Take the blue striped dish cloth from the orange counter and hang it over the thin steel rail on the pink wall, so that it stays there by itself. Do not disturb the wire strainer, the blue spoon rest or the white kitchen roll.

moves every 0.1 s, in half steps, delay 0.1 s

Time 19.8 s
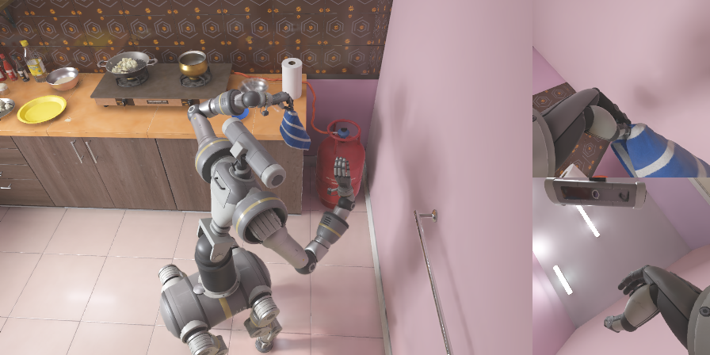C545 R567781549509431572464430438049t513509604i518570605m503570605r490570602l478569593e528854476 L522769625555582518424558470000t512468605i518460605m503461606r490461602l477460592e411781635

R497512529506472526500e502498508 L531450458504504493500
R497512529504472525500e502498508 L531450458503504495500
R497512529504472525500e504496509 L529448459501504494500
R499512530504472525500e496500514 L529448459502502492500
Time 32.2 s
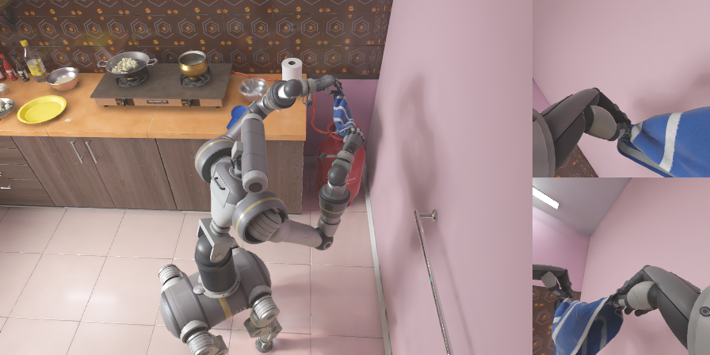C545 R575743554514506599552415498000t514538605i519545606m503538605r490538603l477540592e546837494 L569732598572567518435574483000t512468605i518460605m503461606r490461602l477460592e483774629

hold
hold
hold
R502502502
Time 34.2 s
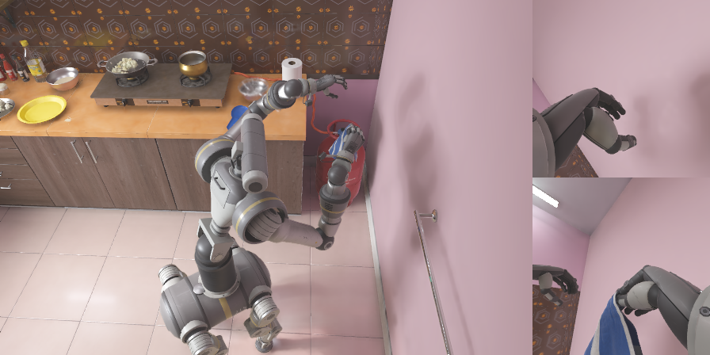C545 R575743554514506599553415498000t514538605i519545606m503538605r490538603l477540592e547837493 L569732598572567518435574483040t513487604i517434605m503435605r489435602l476434592e483775629

Lr500499500
Lt500499500
hold
hold
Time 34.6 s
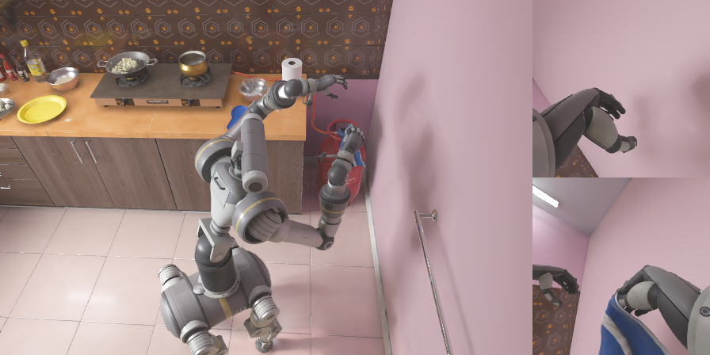C545 R575743554514506599553415498000t514538605i519545606m503538605r490538603l477540592e547837493 L569732598572567518435574483040t513487604i518434605m503434605r489434602l477432592e483775629

R502498496 L498498500
R507494486498502498500e520492471
R516490469496506498500e533482448 L496498500
R527482443492512498500e540474436 L494500500
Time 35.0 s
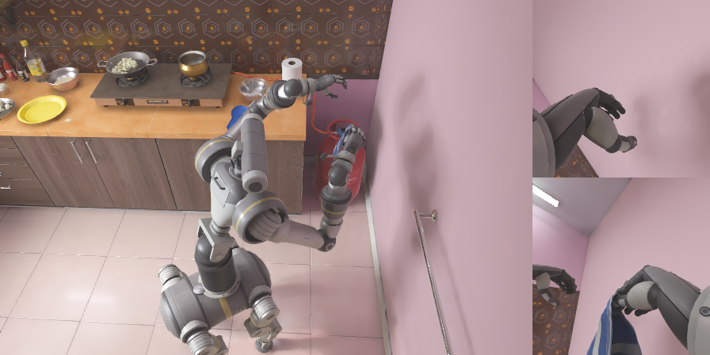C545 R577742551516508598552415498000t514538605i519545606m503538605r490538603l477540592e550835487 L569732598572567518435574483040t513487604i518434605m503434605r489434602l477432592e483774629

R536476426488516495500e538468434 L492500504
R541474416488518495500e534464428 L490500503
R543474412488518495500e530464426 L490500503
R545476410486518495500 L492500504
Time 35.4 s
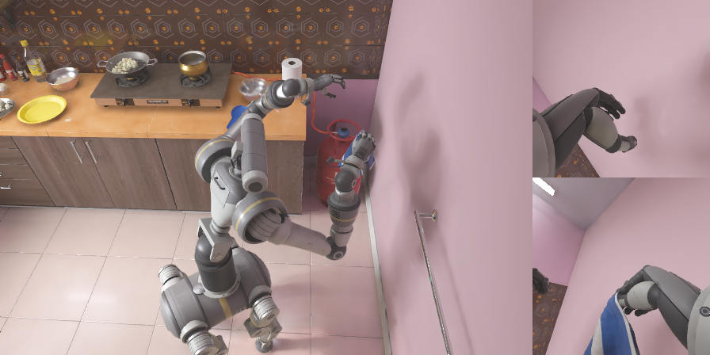C545 R586737533529515595549413499000t514538605i519545606m503538605r490538603l477540592e558828472 L566731599572567518435574484040t513487604i518434605m503434605r489434602l477432592e481775630

R543476410486518495500 L492500506
R543476410488520495500 L490500503
R541476412488520495500 L490500503
R543478412486518495500 L490500503
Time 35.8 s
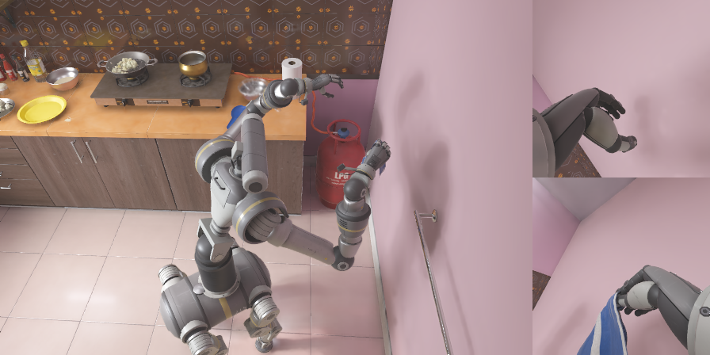C545 R594733516541521589546411500000t514538605i519545606m503538605r490538603l477540592e561822460 L565731600572567518435574484040t513487604i518434605m503434605r489434602l477432592e480775630

R543480410486518495500 L490500503
R543482410488520493500e495472444 L490500503
R543482410488520493500e495474450 L490500505
R543484412486520495500e493472452 L492500506
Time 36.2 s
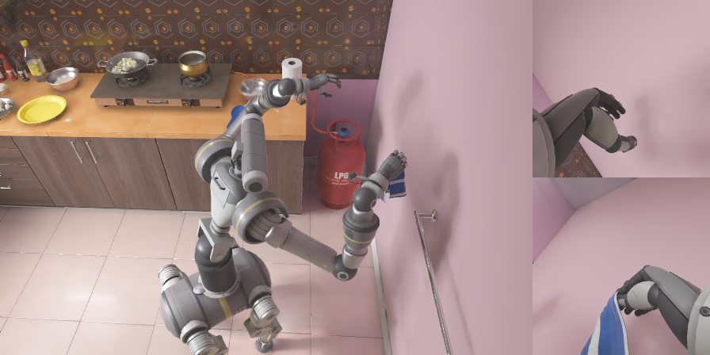C545 R605728494555528578542409503000t514538605i519546607m503538605r490538603l477540592e560814443 L562732601572567518435574483040t513487604i518434605m503434605r489434602l477432592e478775632

R541484410486520495500 L492500504
R539484410486520495500 L490498503
R541486410486520495500 L490500503
R545488410488520495500 L490500505
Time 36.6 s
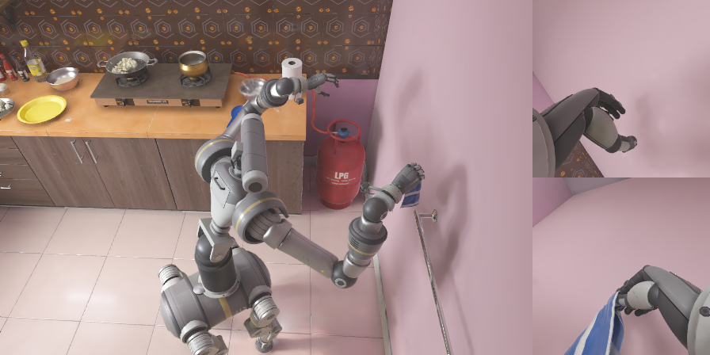C545 R614725475567534566540408506000t514539605i519546607m503537605r490538603l477540592e558807433 L560731601572567518435574484040t513487604i518434605m503434605r489434602l477432592e476775632

R543488410488520495500 L490500505
R541488410486520493500 L490500503
R541490408486520493500e492474473 L490500503
R541492408486520495500e493476478 L492500504
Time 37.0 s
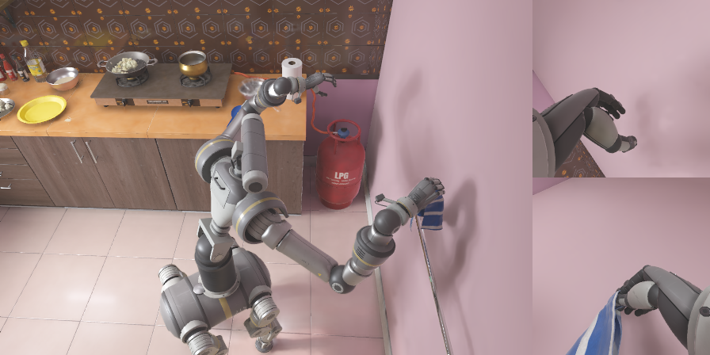C545 R623723457576536554537408509000t514539605i519546607m503536605r490538603l477540592e556803427 L558731602572567518435574484040t513487604i518434605m503434605r489434602l477432592e475775633

R541494412488520495500 L492500506
R539494414488520495500 L490500503
R535494422488518495500 L490500503
R525498441490512497500 L494500502
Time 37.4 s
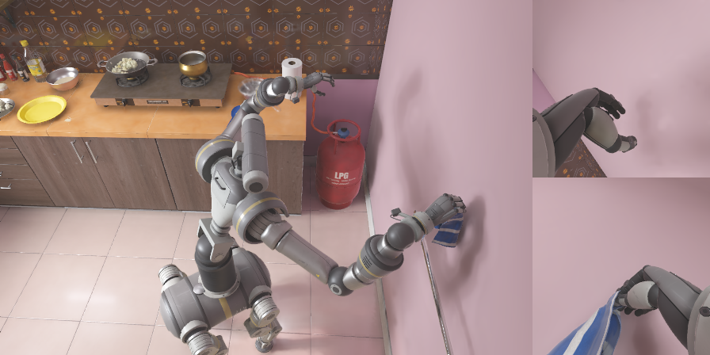C545 R632722438584537539535407512000t515539605i519546607m503536605r490538603l477540592e554798422 L556731603572567518435574484040t513487604i518434605m503434605r489434602l477432592e473776634

R516500465494508498500 L498500502
R509500486
hold
hold
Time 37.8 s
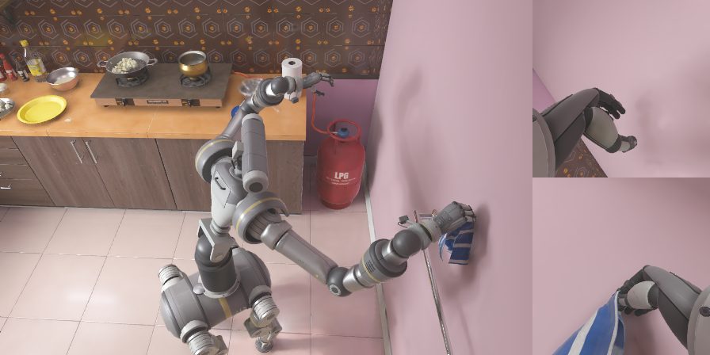C545 R635721431586537534535407514000t515539605i519546607m503536605r490538603l477540592e553795420 L556731603572567518435574483040t513487604i518434605m503434605r489434602l477432592e472776634

hold
hold
hold
hold
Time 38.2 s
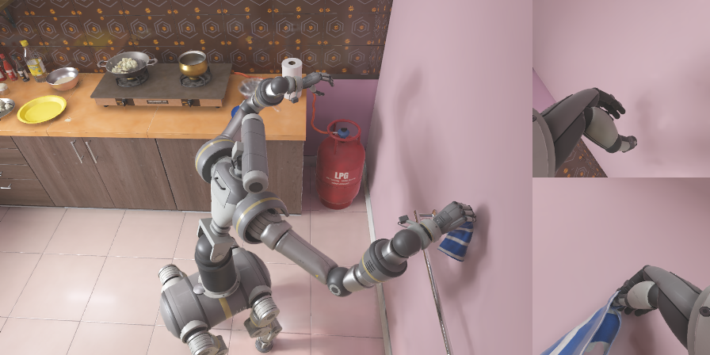C545 R635721431586537534535407514000t515539605i519546607m503536605r490538603l477540592e553795420 L556731603572567518435574483040t513487604i518434605m503434605r489434602l477432592e472776634

hold
hold
hold
hold
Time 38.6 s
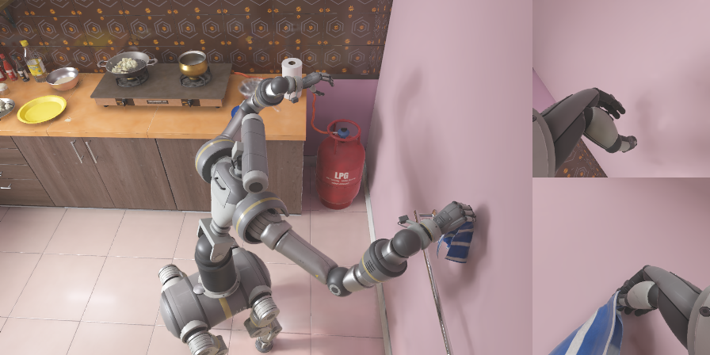C545 R635721431586537534535407514000t515539605i519546607m503536605r490538603l477540592e553795420 L556731603572567518435574483040t513487604i518434605m503434605r489434602l477432592e472776634

hold
hold
hold
hold
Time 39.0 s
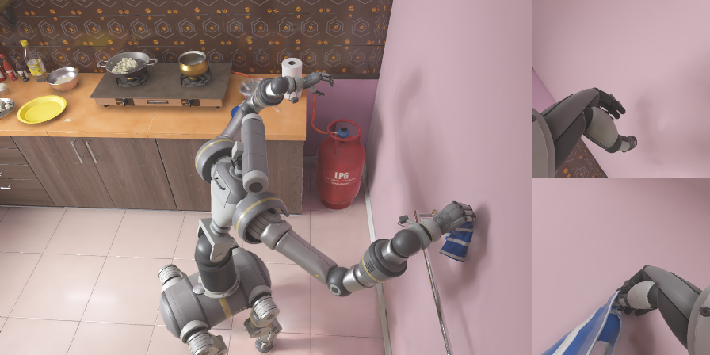C545 R635721431586537534535407514000t515539605i519546607m503536605r490538603l477540592e553795420 L556731603572567518435574483040t513487604i518434605m503434605r489434602l477432592e472776634

hold
hold
hold
hold
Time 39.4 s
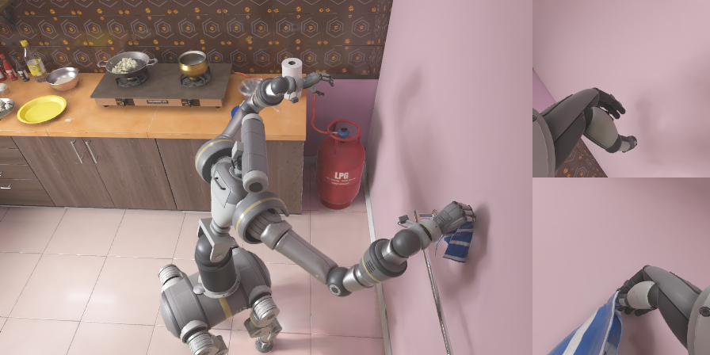C545 R635721431586537534535407514000t515539605i519546607m503536605r490538603l477540592e553795420 L556731603572567518435574483040t513487604i518434605m503434605r489434602l477432592e472776634

hold
hold
hold
hold
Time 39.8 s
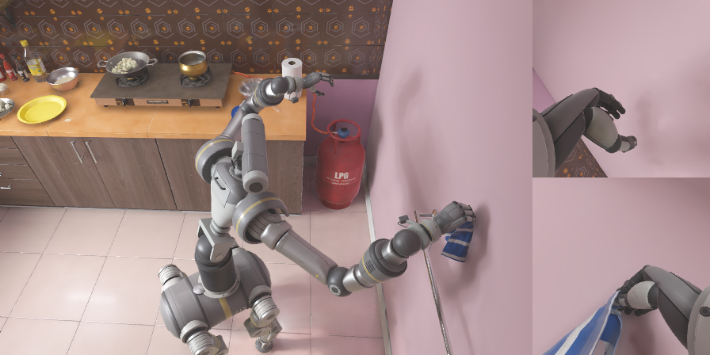C545 R635721431586537534535407514000t515539605i519546607m503536605r490538603l477540592e553795420 L556731603572567518435574483040t513487604i518434605m503434605r489434602l477432592e472776634

hold
hold
hold
hold
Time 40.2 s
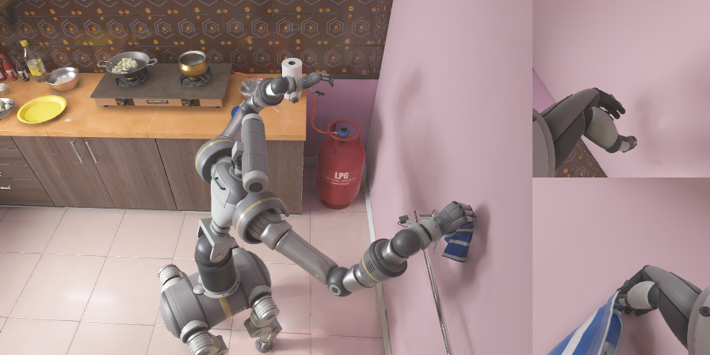C545 R635721431586537534535407514000t515539605i519546607m503536605r490538603l477540592e553795420 L556731603572567518435574483040t513487604i518434605m503434605r489434602l477432592e472776634

hold
hold
hold
hold
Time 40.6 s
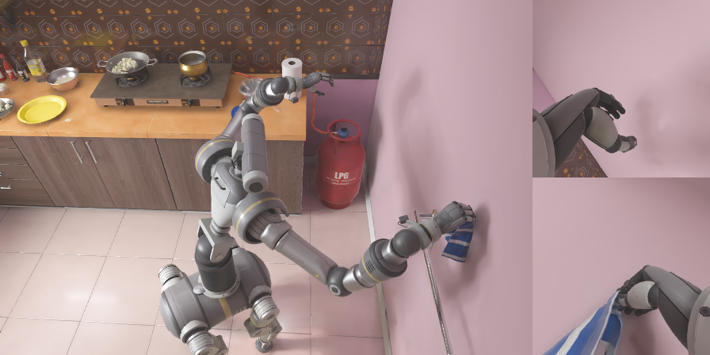C545 R635721431586537534535407514000t515539605i519546607m503536605r490538603l477540592e553795420 L556731603572567518435574483040t513487604i518434605m503434605r489434602l477432592e472776634

R500510500
R500524500
R500544500
R500560500
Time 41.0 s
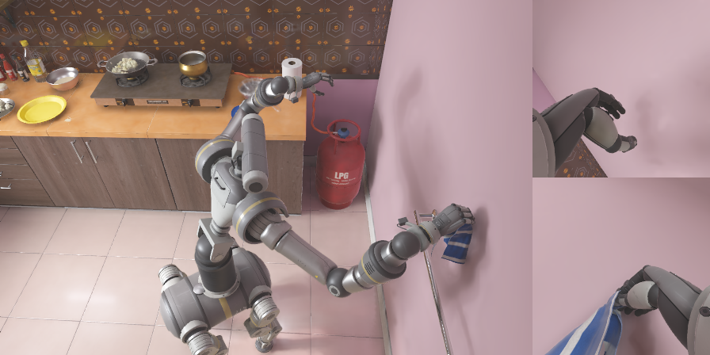C545 R635725431586537534535407514000t515539605i519546607m503536605r490538603l477540592e553797420 L556731603572567518435574483040t513487604i518434605m503434605r489434602l477432592e472776634

R500570498
R500572498
R500572498
R500572500
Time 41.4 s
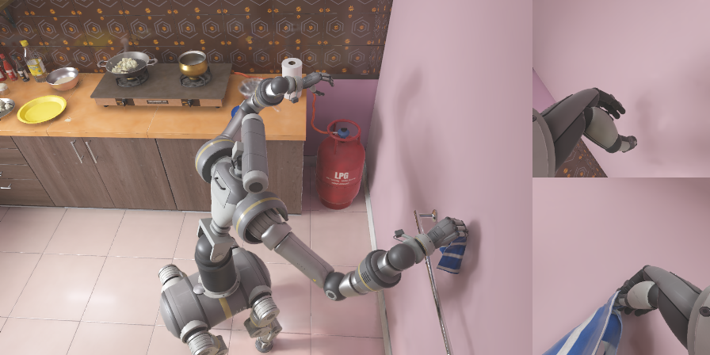C545 R635742431586537534535407514000t515539605i519546607m503536605r490538603l477540592e551813425 L556731603572567518435574483040t513487604i518434605m503434605r489434602l477432592e472776634

R500574500
R500574500
R500574498
R498572500e480548529
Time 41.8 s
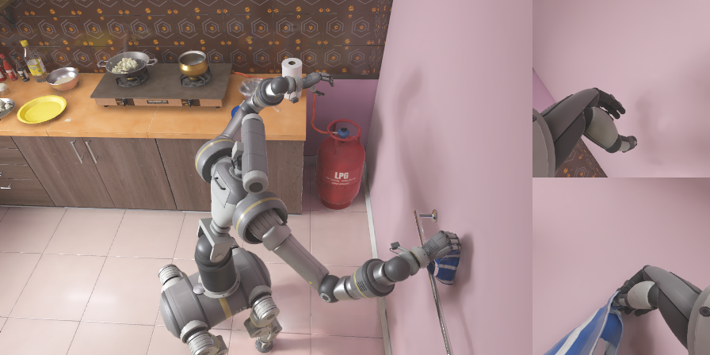C545 R635756431586537534535407514000t515539605i519546607m503536605r490538603l477540592e548822428 L556731603572567518435574483040t513487604i518434605m503434605r489434602l477432592e472776634

R494570500 Le504504498
R484564501
R466550502
R446530503
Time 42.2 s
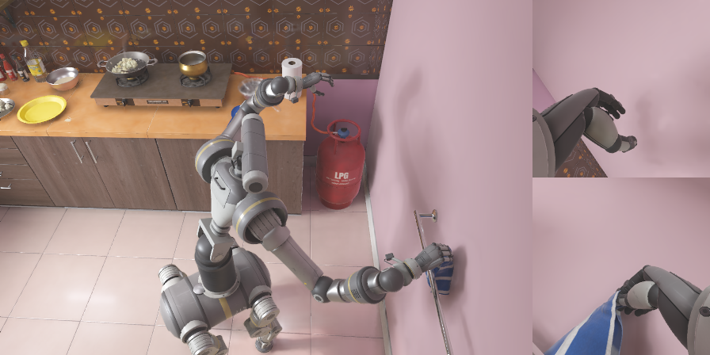C545 R632770431586537534535407514000t515539605i519546607m503536605r490538603l477540592e543832434 L556732603572567518435574483040t513487604i518434605m503434605r489434602l477432592e473776634

R434516502
R434516502
R438524502
R440530503
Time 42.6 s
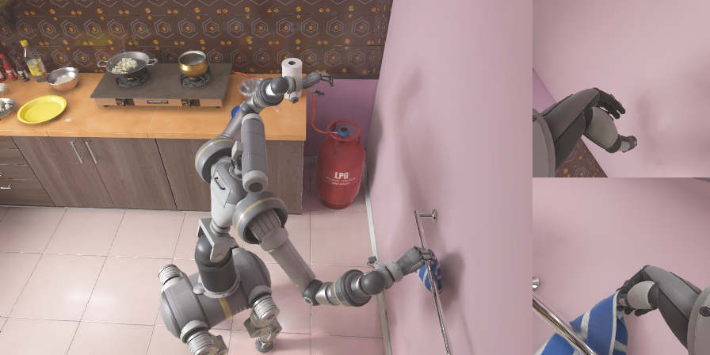C545 R618774431586537534535407514000t515539605i519546607m503536605r490538603l477540592e534840435 L556731603572567518435574483040t513487604i518434605m503434605r489434602l477432592e473776634

R446538503
R454548503e456538530
R462556504e456538536
R468560502500502500500
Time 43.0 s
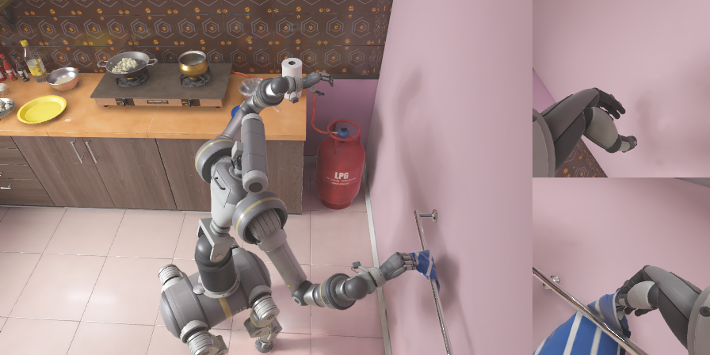C545 R607783432586537534535407514000t515539605i519546607m503536605r490538603l477540592e525848439 L556731603572567518435574484040t513487604i518434605m503434605r489434602l477432592e473776634

R480562501498504498500
R492560502494504496500
R506558500494506496500
R516556501494508494500
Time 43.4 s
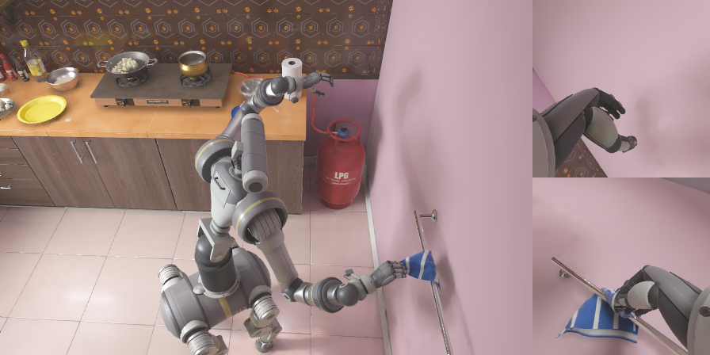C545 R604796432588536530533407515000t515539605i519546607m503536605r490538603l477540592e516855447 L556731603572567518435574483040t513487604i518434605m503434605r489434602l477432592e473776634

R524550501494506496500e496510534
R528544500494504498500
R530536500
R528530500
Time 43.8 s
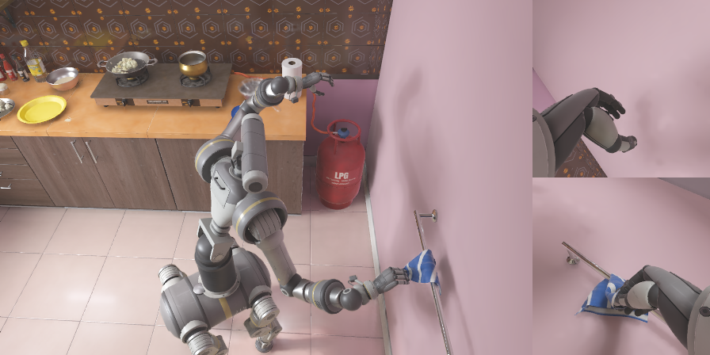C545 R610808432590535525531406517000t515539605i519546607m503536605r490538603l477540592e514858454 L556731603572567518435574483040t513487604i518434605m503434605r489434602l477432592e473776634

R522520499
R514514499
R506506498
hold
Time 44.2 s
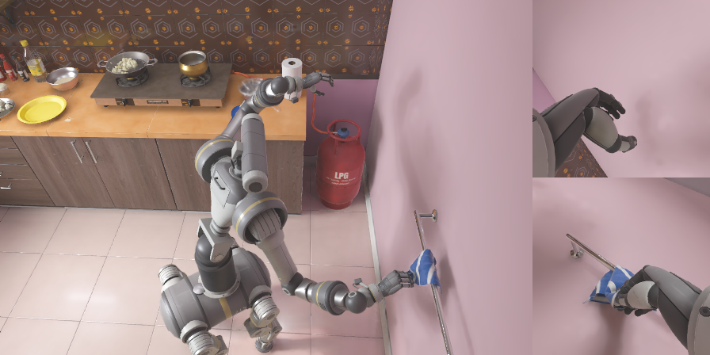C545 R613811432590535525531407517000t515539605i519546607m503536605r490538603l477540592e515858455 L556731603572567518435574483040t513487604i518434605m503434605r489434602l477432592e473776634

hold
hold
hold
hold
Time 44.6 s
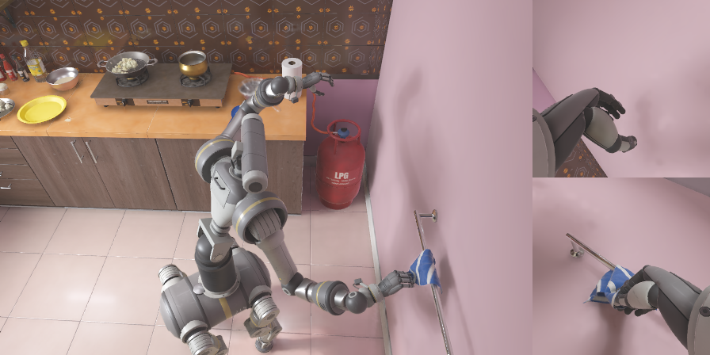C545 R613811431590535525531407517000t515539605i519546607m503536605r490538603l477540592e515858455 L556731603572567518435574483040t513487604i518434605m503434605r489434602l477432592e473776634

hold
hold
Rt503533481i497477489m501494496r500502500l499502500
Rt500512493i498492496m499507499r499509501l497511501
